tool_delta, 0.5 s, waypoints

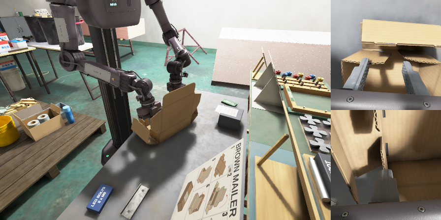R -53 523 616, 20 95 -22, 75 0 66, 0. L 72 511 828, 11 99 -8, 65 -14 -74, 52. Base. Camera 605, 0 56 83, 100 0 0

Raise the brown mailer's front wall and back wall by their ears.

R501499501500501500501 L498526527515501501501 B500500500
